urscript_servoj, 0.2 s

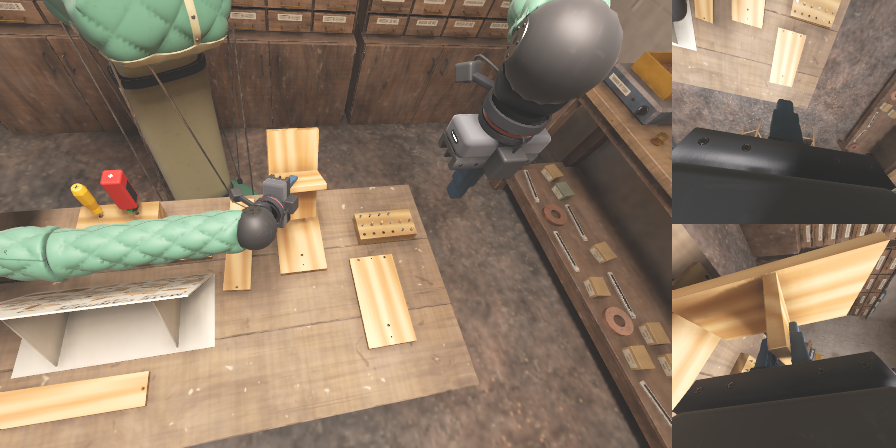R joints 43 33 -71 107 113 -61 4, 526 96 206, -52 76 -39, -38 21 90, 16. L joints 99 39 -94 93 97 -91 29, 848 171 510, 0 0 -100, 43 90 0, 0. Torso joints 890. Base. Camera 950 -182 868, -35 39 -85, 58 80 13
servoj([0.7518, 0.5804, -1.2435, 1.8725, 1.9706, -1.0715, 0.0739]) # right
rq_move(219) # right
servoj([1.7333, 0.6748, -1.6387, 1.6205, 1.6922, -1.5964, 0.5031]) # left
rq_move(255) # left
set_torso([0.890])
set_base([0.000, 0.000, 0.0000])

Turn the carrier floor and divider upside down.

servoj([0.6326, 0.5612, -1.1724, 1.8271, 2.1771, -1.0577, 0.0152]) # right
rq_move(255) # right
servoj([1.7329, 0.6743, -1.6390, 1.6196, 1.6921, -1.5964, 0.5027]) # left
set_base([0.000, 0.000, 0.0002])
